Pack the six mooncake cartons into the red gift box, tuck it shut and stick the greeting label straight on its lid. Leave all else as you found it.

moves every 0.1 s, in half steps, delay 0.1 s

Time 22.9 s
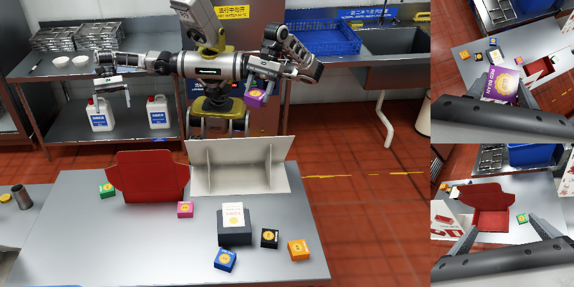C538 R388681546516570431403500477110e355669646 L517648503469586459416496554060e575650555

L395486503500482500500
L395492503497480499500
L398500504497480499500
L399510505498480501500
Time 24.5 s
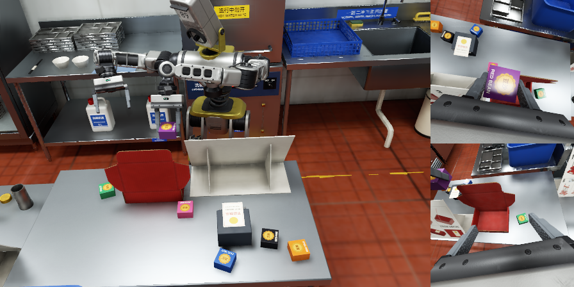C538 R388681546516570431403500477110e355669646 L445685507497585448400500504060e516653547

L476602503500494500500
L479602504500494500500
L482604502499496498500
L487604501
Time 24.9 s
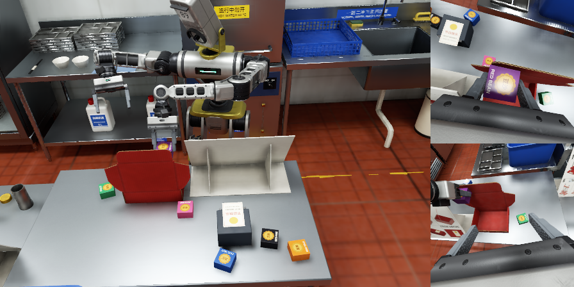C538 R388681546516570431403500477110e355669646 L439708508500585447400499499060e511664546

L491604501500498500500
L496602500
L497588502
L497568502
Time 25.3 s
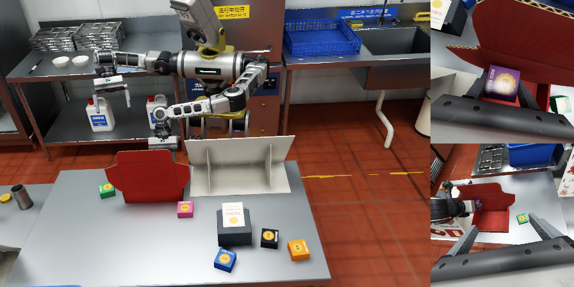C538 R388681546516570431403500477110e355669646 L437734508501585447400500498060e507679547

L498540501
L500516500500498500500
hold
hold
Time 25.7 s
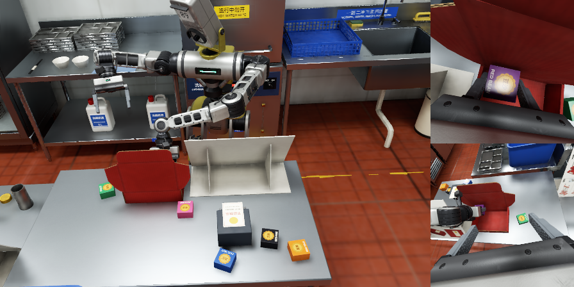C538 R388681546516570431403500477110e355669646 L436741508502585447400500497060e506682548

hold
L497520499500502500500
L496544498
L497554499500502500500
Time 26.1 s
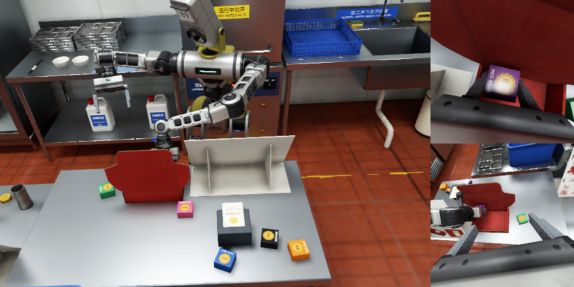C538 R388681546516570431403500477110e355669646 L436746508501585447400500498060e505684549

L497552499
L500546500
L500538500
L500534500
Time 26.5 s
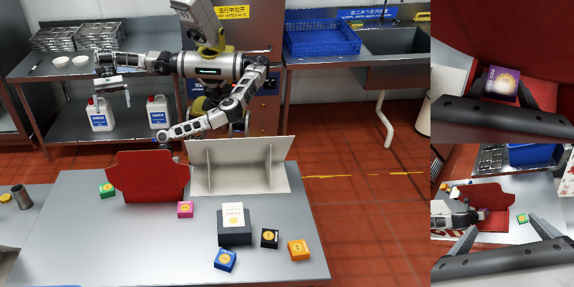C538 R388681546516570431403500477110e355669646 L436756508501585447400500498060e504689550

L501534502
L500520500
hold
hold
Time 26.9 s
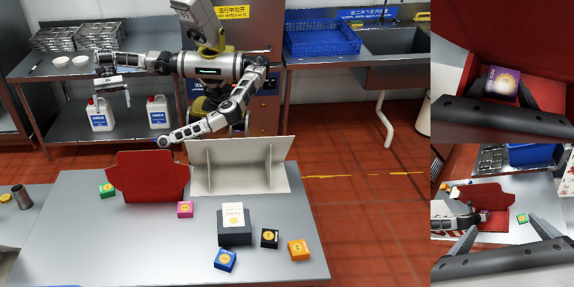C538 R388681546516570431403500477110e355669646 L436761508501585447400500498060e503693552

L500500500
R500500500500500500475 L500500500500500500510
L500500500500500500504
hold
hold
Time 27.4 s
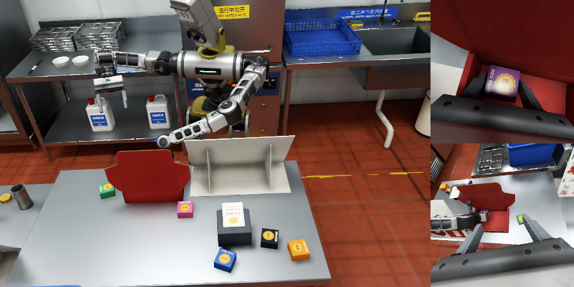C538 R388681546516570431403500477085e355669646 L436761508501585447400500498064e502693552

R497504499 L500496500
R489526498496496500500 L500474500
R475552495488492500500 L500448500
R465572494484490501500 L499426503
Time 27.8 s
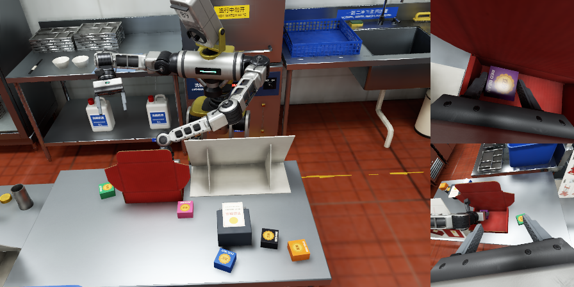C538 R385687545519568429403499474085e355679647 L436755508501585447400500498064e504690550

R460584493482488502500 L496414512502502499500
R460590485485488502500 L477428531507512500500
R461592475492490503500 L455450552512522500500
R466588462502494503500 L454464572513526499500
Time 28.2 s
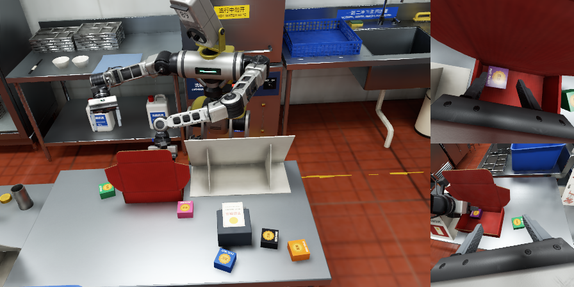C538 R377707541524560424406495466085e360700650 L431740514496587451400500507064e504681549

R473582453509496504500e486474466 L468472580511522498500
R480564454514500503500e486478452 L494480568
R483548459517504504500e498512442 L516486554500498500500
R487540461518504505500e512544433 L525488546497492499500
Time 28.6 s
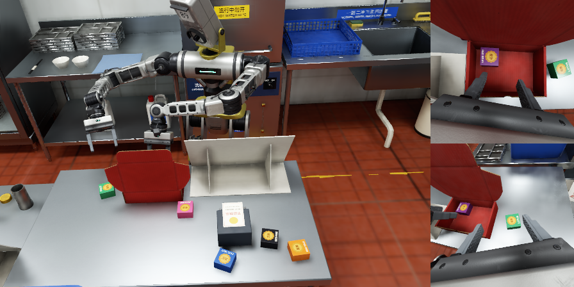C538 R372721533524567429407496464085e358697644 L428735528492589455401500517064e503679549

R490546452521504503500e522552415 L535488551496488500500
R492560439528506503500e528542395 L554486558491482501500
R493562440529506505500 L563484557490480499500
R494558457522504505500 L556484550493480500500
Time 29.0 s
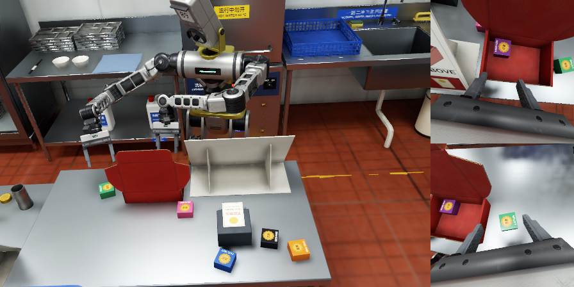C538 R370735519520581444406500467085e364708620 L439731542498586449400500505064e508676546

R494544475512502504500 L537488536494486499500
R495522489 L515496516
R497506495
R497502499
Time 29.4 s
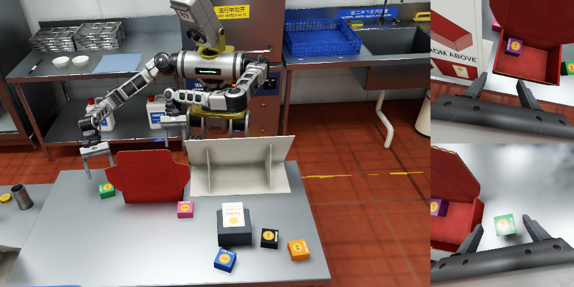C538 R370741516518584449406500467085e367709614 L444730547501585447400500499064e509675546

hold
hold
L500500500
R502516496
R505542490500502500500
